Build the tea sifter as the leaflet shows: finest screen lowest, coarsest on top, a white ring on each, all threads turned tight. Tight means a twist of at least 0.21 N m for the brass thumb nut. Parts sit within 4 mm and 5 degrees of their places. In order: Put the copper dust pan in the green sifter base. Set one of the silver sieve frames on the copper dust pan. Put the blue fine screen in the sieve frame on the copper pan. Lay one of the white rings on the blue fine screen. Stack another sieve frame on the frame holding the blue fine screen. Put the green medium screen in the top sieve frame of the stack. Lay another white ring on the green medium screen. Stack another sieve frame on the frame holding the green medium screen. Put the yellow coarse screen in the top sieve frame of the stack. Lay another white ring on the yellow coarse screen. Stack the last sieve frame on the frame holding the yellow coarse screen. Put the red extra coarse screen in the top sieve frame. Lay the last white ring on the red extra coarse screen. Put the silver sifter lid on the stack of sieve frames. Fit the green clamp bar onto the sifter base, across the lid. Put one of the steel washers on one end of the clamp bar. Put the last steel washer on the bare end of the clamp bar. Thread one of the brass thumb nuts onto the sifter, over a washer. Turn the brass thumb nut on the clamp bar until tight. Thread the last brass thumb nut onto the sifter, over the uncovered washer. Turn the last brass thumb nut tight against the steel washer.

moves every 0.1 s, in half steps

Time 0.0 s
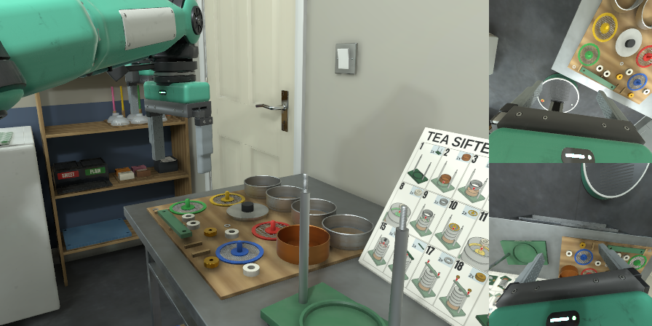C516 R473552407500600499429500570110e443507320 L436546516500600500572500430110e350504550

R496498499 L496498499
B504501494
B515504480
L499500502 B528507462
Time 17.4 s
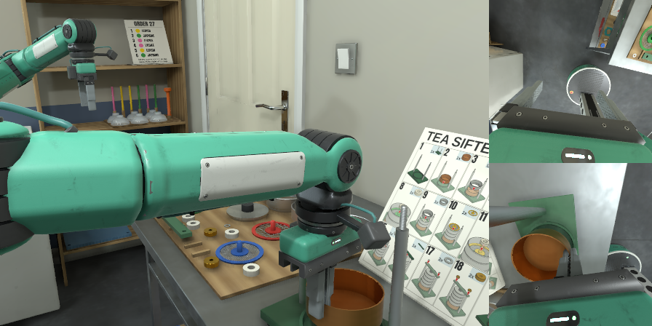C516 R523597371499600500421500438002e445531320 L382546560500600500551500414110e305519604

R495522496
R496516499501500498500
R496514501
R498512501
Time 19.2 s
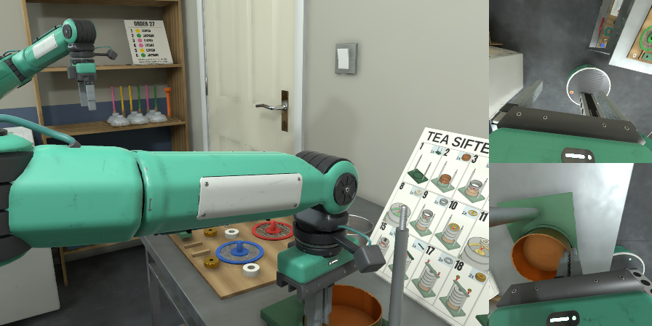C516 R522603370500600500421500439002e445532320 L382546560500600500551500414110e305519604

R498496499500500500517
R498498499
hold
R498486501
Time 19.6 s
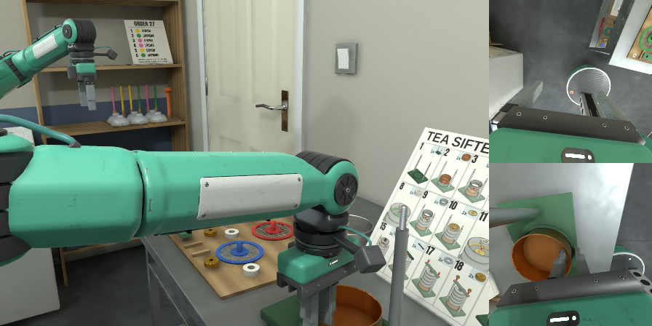C516 R522603370500600500421500439019e445532320 L382546560500600500551500414110e305519604

R496468501
R496440501
R496414499
R496396499
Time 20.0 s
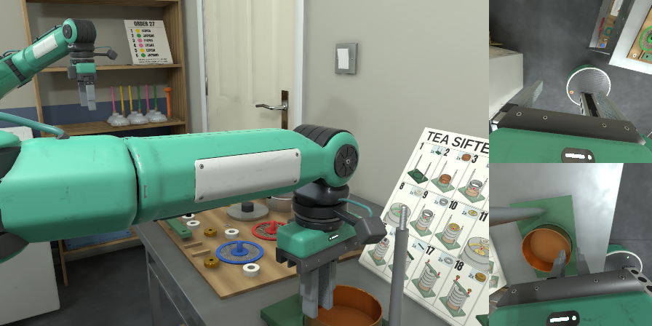C516 R522592370500600500421500439019e444532319 L382546560500600500551500414110e305519604

R496390501
R496392501
R496392501
R498394501
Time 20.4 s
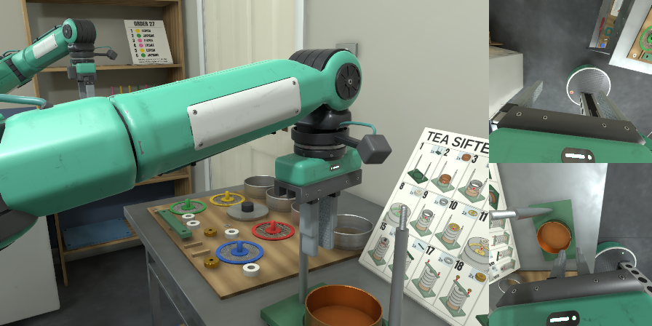C516 R522569370500600500421500439019e445529320 L382546560500600500551500414110e305519604

R499390504500500500506e516466517
R501404523499502502500
R507420552500508500500
R514450579500514500500
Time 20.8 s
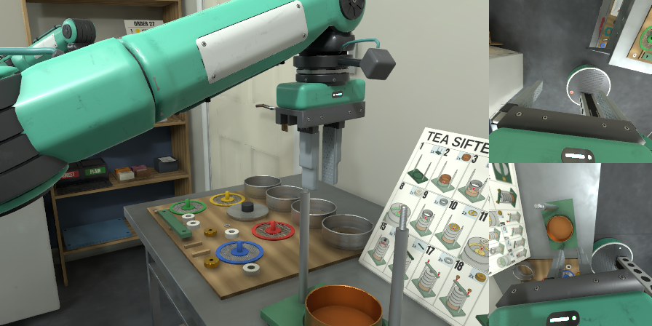C516 R523549376500600500419500441025e450521325 L381546560500600500551500414110e305519604

R517476597500518500500
R517494603500520500500
R519502606500520500500
R519510604500520500500e543468567
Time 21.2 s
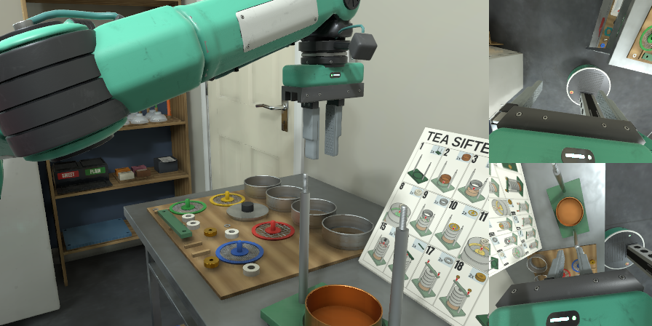C516 R528546397500600500412500453025e460514338 L382546560500600500551500414110e305519604

R518522601500520500500e540472568
R516536594501520498500
R515552588502520499500
R515560584502520501500
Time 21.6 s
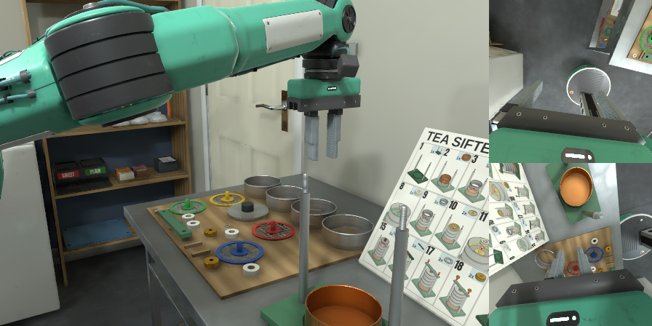C516 R532554417500600500406500467025e468510351 L382546560500600500551500414110e305519604

R516566580500518500500
R515568577501518498500
R515568577502518499500
R513568577502518501500
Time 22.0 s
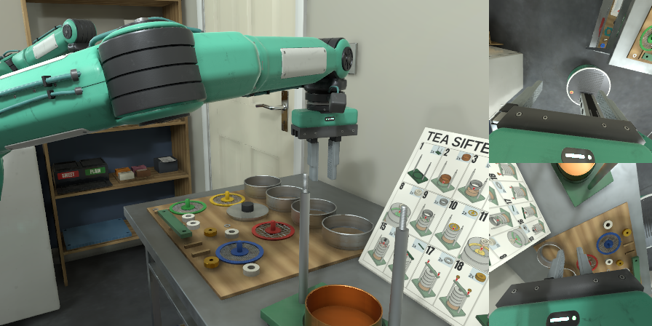C516 R536569435500600500402500480025e475513364 L382546560500600500551500414110e305519604

R513568575500520500500e528518575
R513568575501520498500e525520576
R514566573501518498500e523526578
R511564562500514500500e515528567
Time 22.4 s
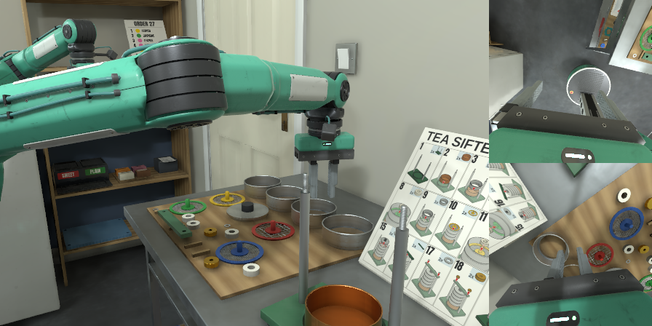C516 R539584451500600499400500494025e480517380 L381546560500600500551500414110e305519604

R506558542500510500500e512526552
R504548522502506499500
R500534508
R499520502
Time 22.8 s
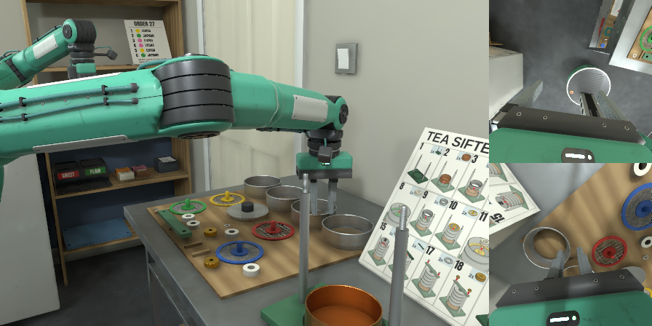C516 R540595457500600500400500499025e482522386 L381546560500600500551500414110e305519604

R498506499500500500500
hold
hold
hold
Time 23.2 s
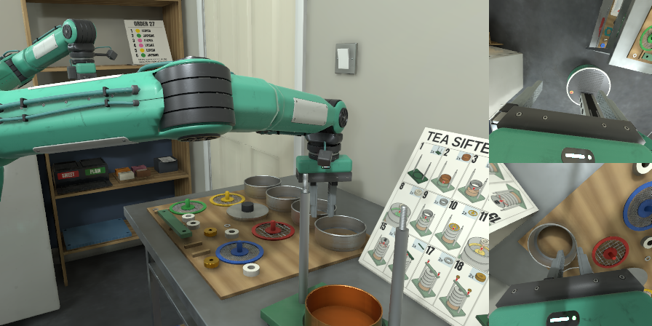C516 R540596457500600500400500499025e482522387 L381546560500600500551500414110e305519604

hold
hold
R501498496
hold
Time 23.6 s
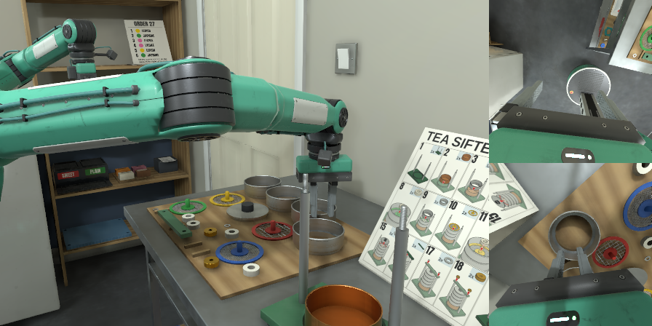C516 R541596457500600500400500499025e482522387 L381546560500600500551500414110e305519604

hold
hold
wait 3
R481498492500498500500
R461498484500494500500
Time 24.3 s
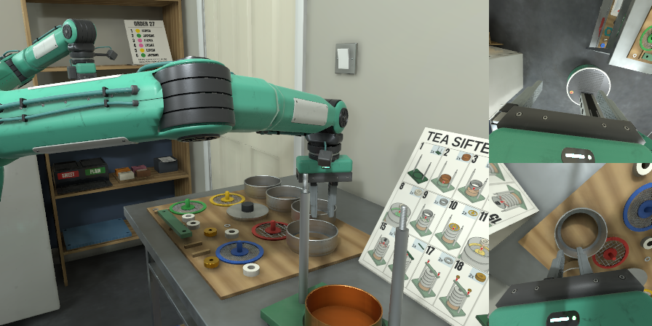C516 R539596456500600500400500498025e482522385 L382546560500600500551500414110e305519604

R443498475500490500500
R434498470500488500500
R437498473500488500500
R444500477500488500500
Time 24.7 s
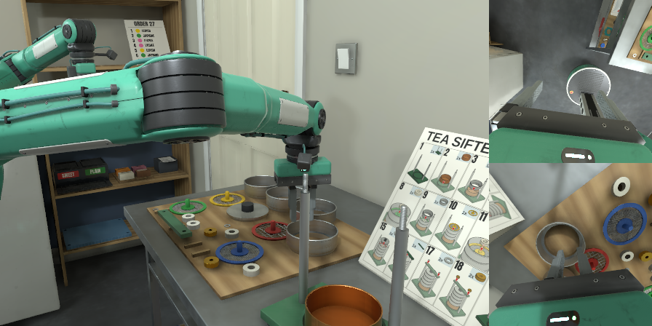C516 R527596451500600500400500490025e479521373 L381546560500600500551500414110e305519604

R459500484500492500500
R472498488500496500500
R486498492
hold
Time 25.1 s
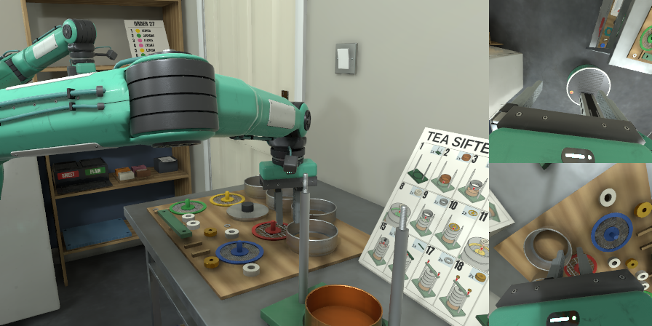C516 R521596449501600500401501487025e477520368 L381546560500600500551500414110e305519604

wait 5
R498498499
hold
hold
R498514499
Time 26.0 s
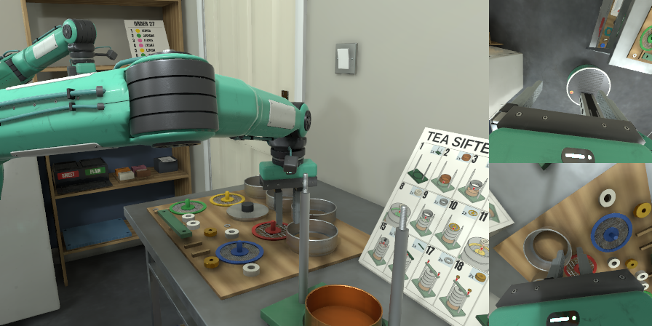C516 R521596449500600500401500487025e477521368 L381546560500600500551500414110e305519604

R498528501
R498534501
R498530499e505506512
R499524498
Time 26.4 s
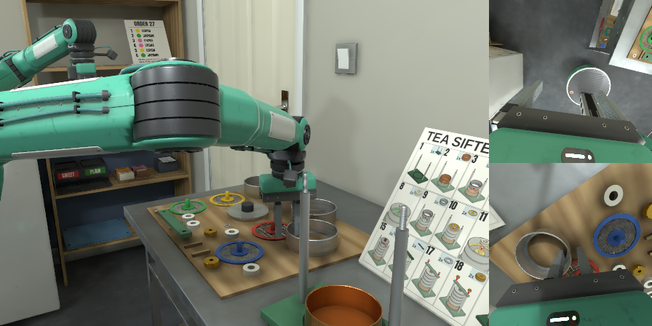C516 R520604449500600500401500486025e478523369 L382546560500600500551500414110e305519604

R500516500
R498512499
hold
hold
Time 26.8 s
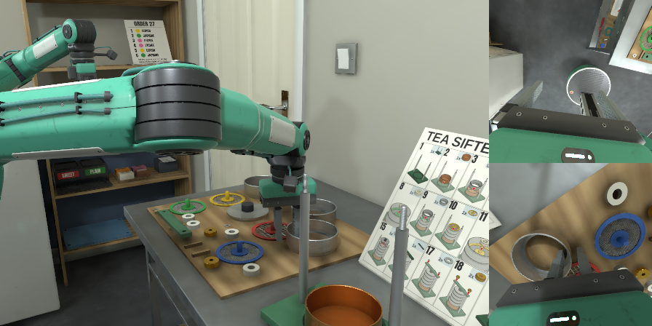C516 R520606449500600500401500486025e478523370 L381546560500600500551500414110e305519604

R499496498500500500474
hold
hold
hold
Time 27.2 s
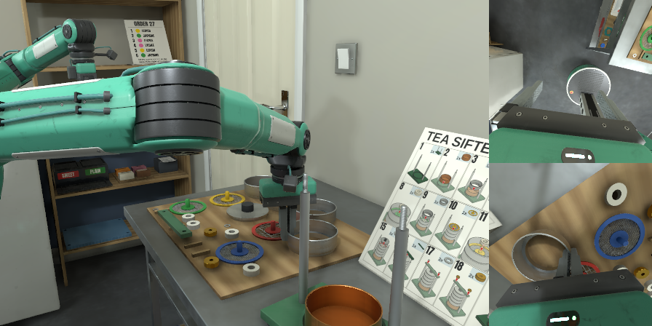C516 R520606449500600500401500487003e478523370 L381546560500600500551500414110e305519604

hold
hold
R498476499
R498450499
R499420498
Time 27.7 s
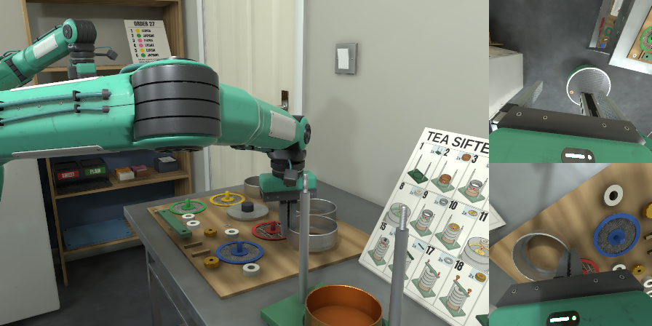C516 R520601449500600500401500487003e478522369 L382546560500600500551500414110e305519604

R498402493
R503392482500498500500
R510396467
R516404453e483468474
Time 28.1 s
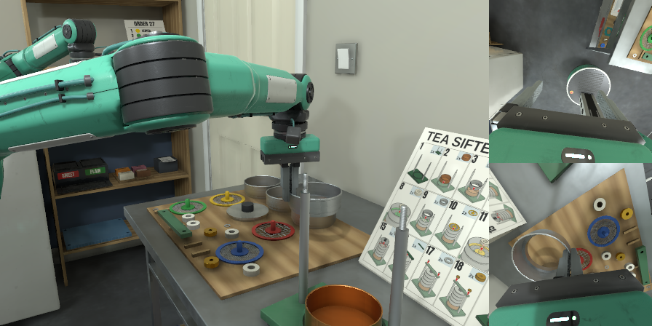C516 R522580445500600500401500486003e475515365 L381546560500600500551500414110e305519604

R522410442e480470469
R523412436
R522412433
R522414433
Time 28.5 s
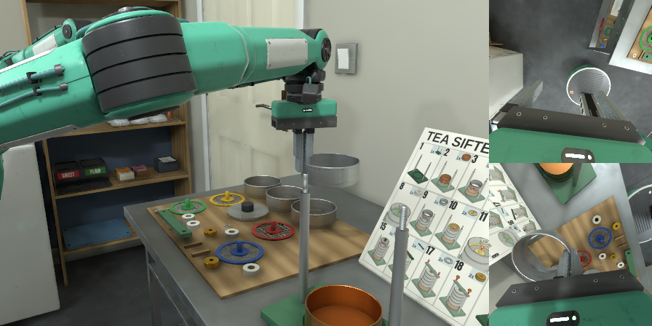C516 R527561432500600500401500486003e471510358 L381546560500600500551500414110e305519604

R520416433
R514422425498498499500
R506434416
R494450407
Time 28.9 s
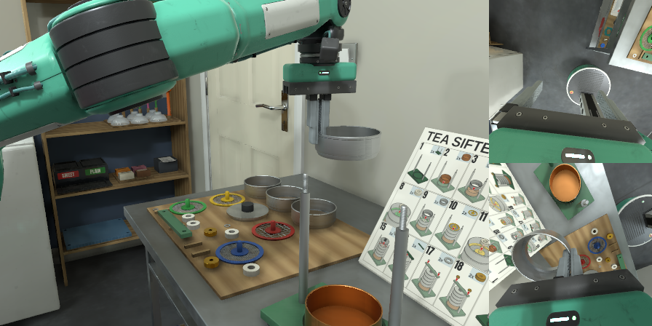C516 R530545416500600500401500485003e466507351 L382546560500600500551500414110e305519604

R482468399
R473484394e458520431
R469494395500498500500e454526430
R466504396
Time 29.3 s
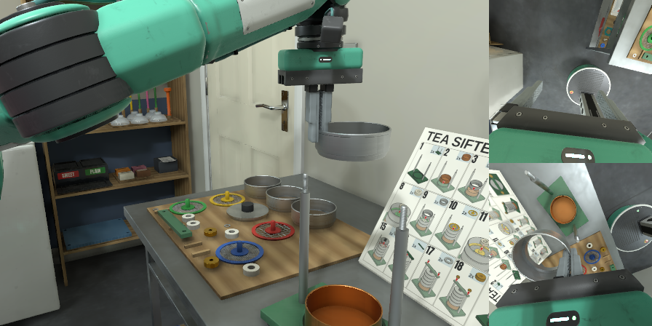C516 R525541394500600500401500484003e458512336 L382546560500600500551500414110e305519604

R469514401
R474544419
R482574442
R492594472
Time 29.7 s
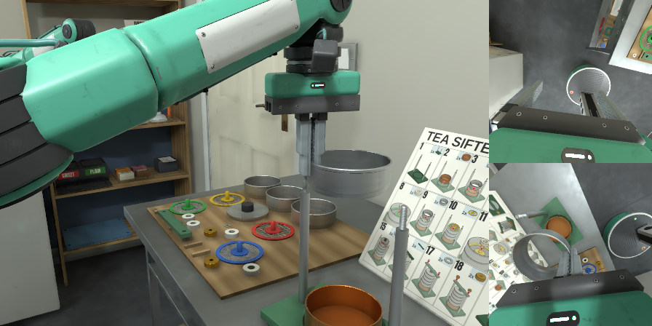C516 R520551377500600500401500484003e449522324 L381546560500600500551500414110e305519604

R496602493
R498602501
R498600501
R498584499
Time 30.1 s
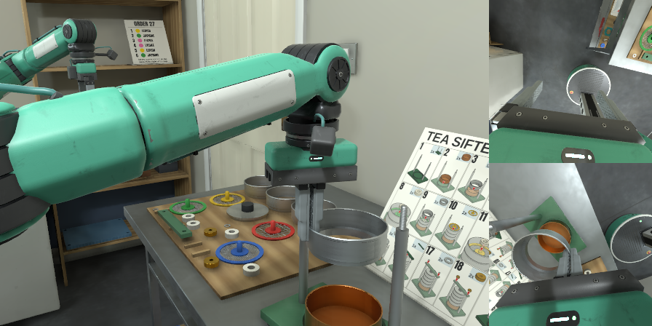C516 R520573376499600500401499484003e446529321 L382546560500600500551500414110e305519604

R498570499
R498548499
R498530501
R498514501
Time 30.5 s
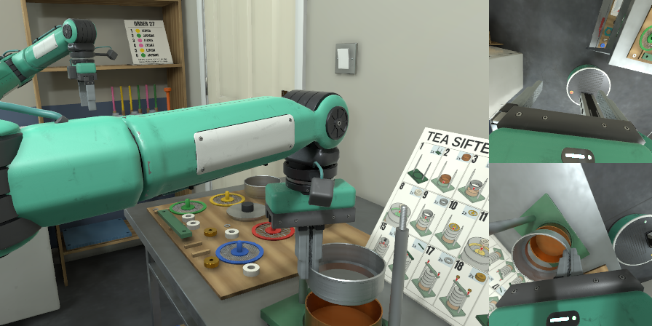C516 R520585376499600500401499484003e445531320 L382546560500600500551500414110e305519604

hold
R498496499501500498500
hold
hold
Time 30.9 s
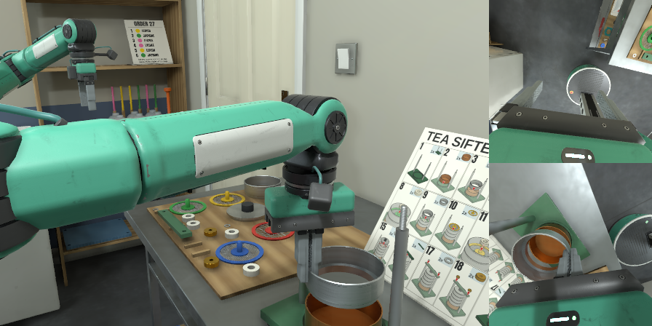C516 R519585376500600500401500484003e445531320 L382546560500600500551500414110e305519604

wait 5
R497498503
hold
hold
R498496499
hold
hold
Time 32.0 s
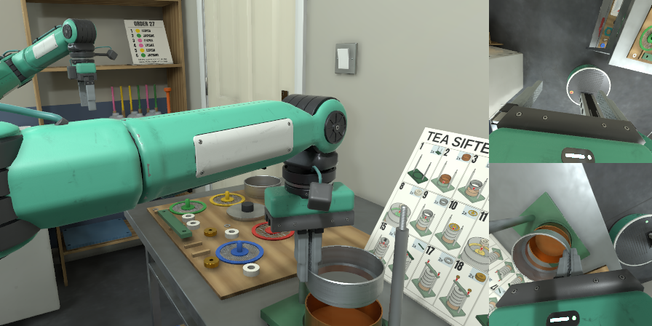C516 R519586376500600500401500484003e445531320 L382546560500600500551500414110e305519604

hold
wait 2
R498510501
R498522501
R498526499e503496505
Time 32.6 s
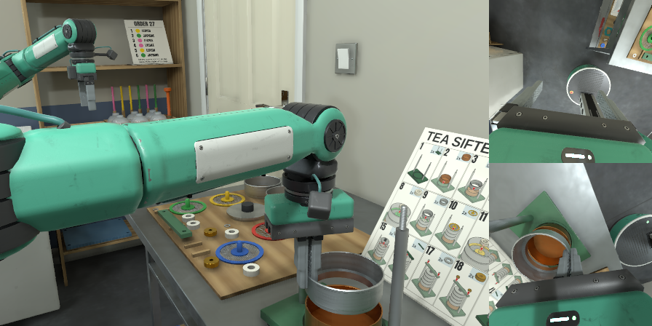C516 R519589376500600500401500484003e445531320 L382546560500600500551500414110e305519604

R500524500e503494503
R500518500
R498514499
R498512499
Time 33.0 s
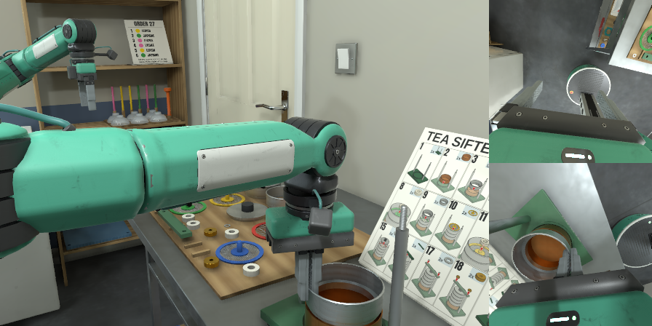C516 R520593376500600500401500484003e446531321 L382546560500600500551500414110e305519604

R498510501
R498506501
hold
hold
R498500499500500500517
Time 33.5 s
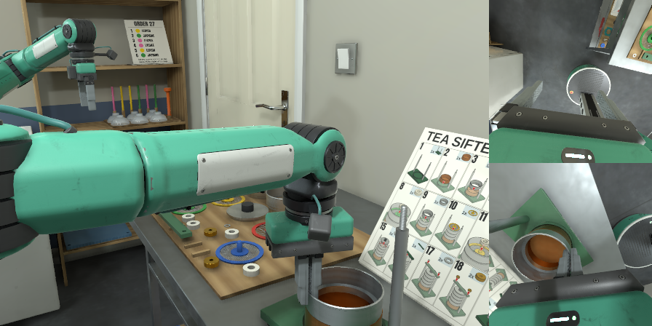C516 R520595377500600500401500484003e446531321 L382546560500600500551500414110e305519604

hold
hold
hold
R496484499
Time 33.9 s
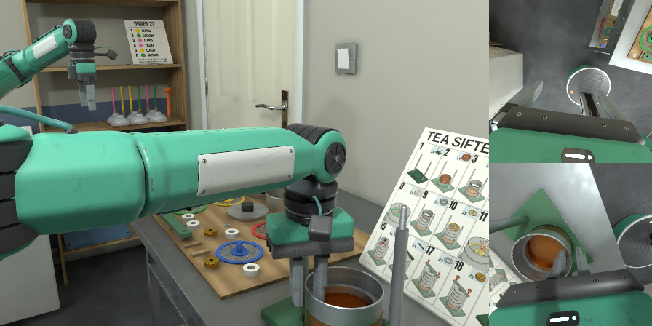C516 R520595376500600500401500484020e446531321 L382546560500600500551500414110e305519604

R496464499
R498438501
R498412501
R498394501
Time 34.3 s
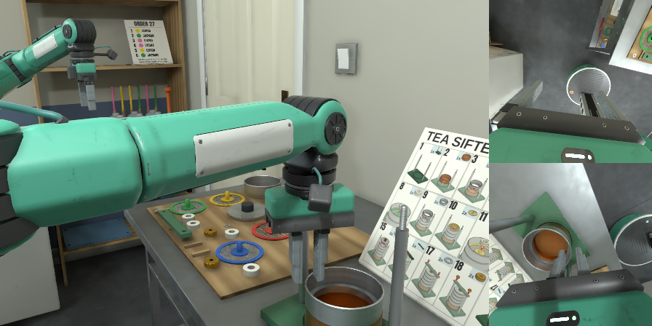C516 R520583376500600500401500484020e445530320 L382546560500600500551500414110e305519604

R496390499
R496390499
R496392501e512470514
R491396516e517462520
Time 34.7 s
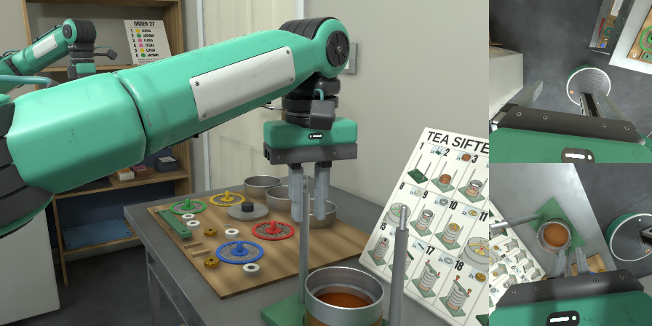C516 R520560376500600500401500484020e447526322 L382546560500600500551500414110e305519604

R482408539500498500500
R474434565500494500510
R466466586500492500500
R460494599498492499500
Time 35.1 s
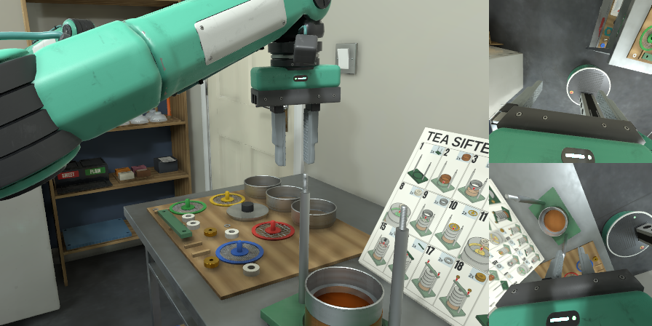C516 R515546389500600500402501481030e451519327 L382546560500600500551500414110e305519604

R460510601499492502500e527470535
R461524597500492500500
R462542591500492500500
R467560584502490501500
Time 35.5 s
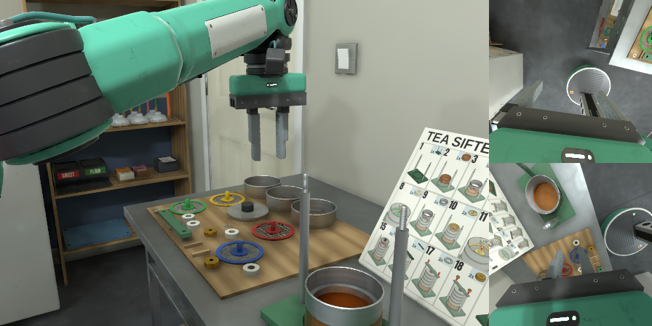C516 R507551410500600499403500475030e457514334 L381546560500600500551500414110e305519604

R471570575502490501500
R474576567502492501500
R474582565502492501500e527502535
R474580565502492501500e529500542
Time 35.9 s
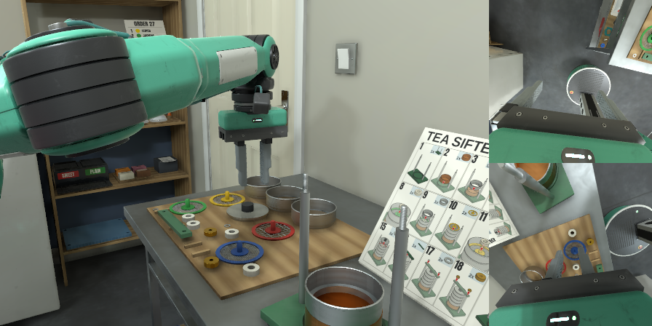C516 R502568425500600500405500468030e462515341 L382546560500600500551500414110e305519604

R474580565501492498500e532502547
R475580563501492498500e533506551
R473578561502492501500
R478574552502494501500
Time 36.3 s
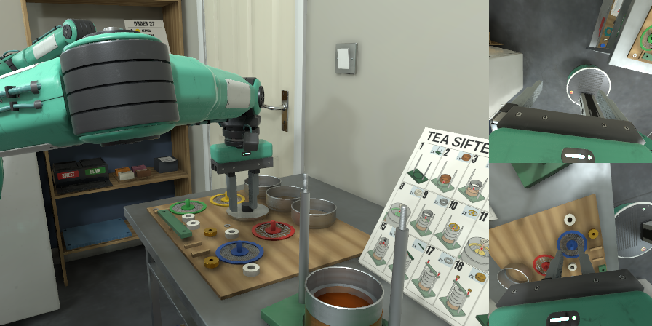C516 R497585439500600500407500463030e469516351 L381546560500600500551500414110e305519604

R485564537500496500500
R492552521
R495538509
R498522501
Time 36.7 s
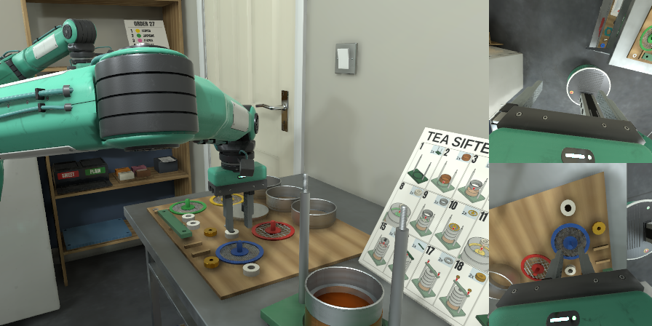C516 R495597444500600499408499461030e473519357 L382546560500600500551500414110e305519604

R498508499
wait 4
R499498498
hold
R499498498
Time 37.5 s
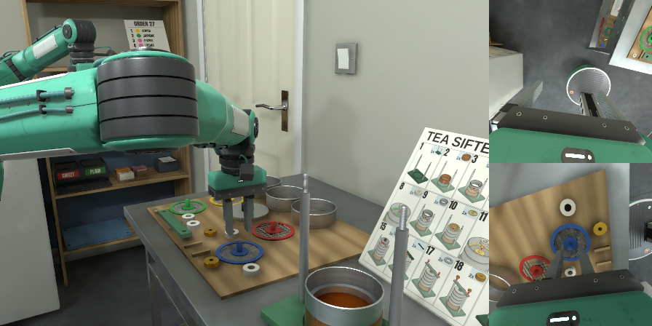C516 R495599444500600499408500461030e473520357 L381546560500600500551500414110e305519604

hold
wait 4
R500514500
R500530500
R498536499
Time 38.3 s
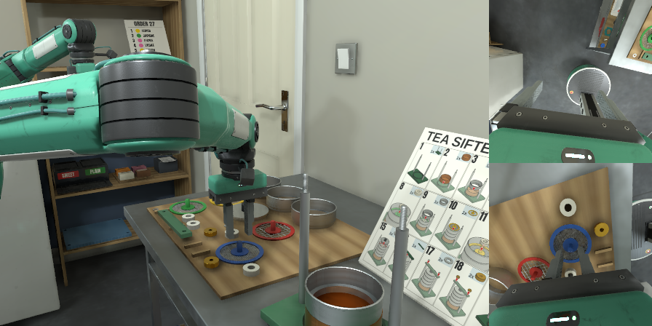C516 R495602444500600499408500461030e473521358 L381546560500600500551500414110e305519604

R498532499e505504510
R498526499e505504510
R498520499
R498512499
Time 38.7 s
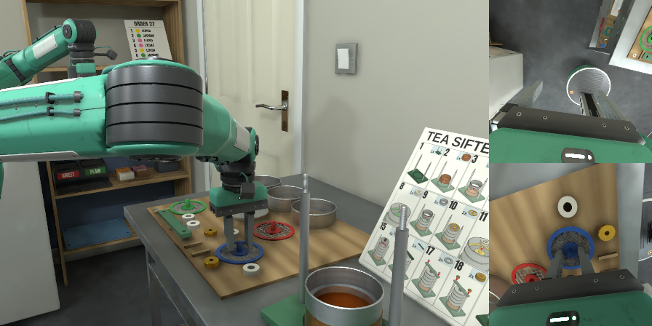C516 R495608444500600499408500461030e474522359 L381546560500600500551500414110e305519604

hold
hold
R498498499501498498470
hold
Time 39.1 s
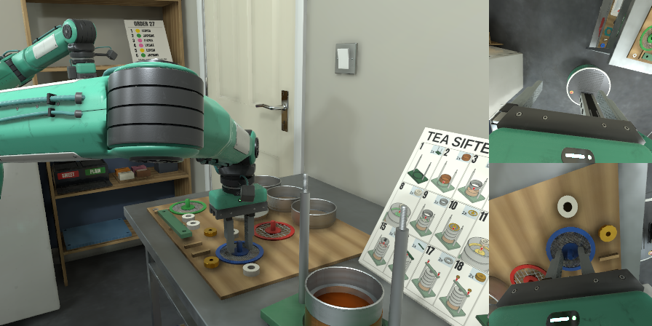C516 R495609444500600500408500461027e474523359 L381546560500600500551500414110e305519604

R498498499502500501500
hold
hold
hold
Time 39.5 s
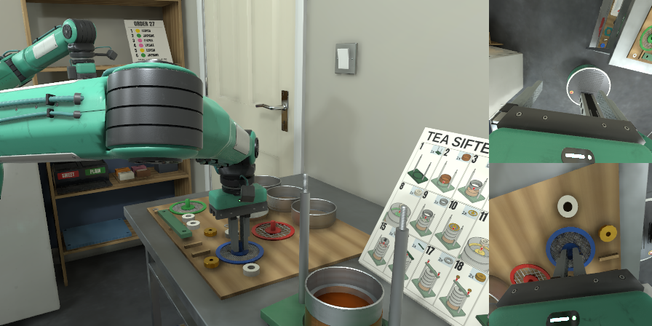C516 R495608445500600500408500461010e474523359 L381546560500600500551500414110e305519604

R498476499
R499450498
R499420498
R500402494
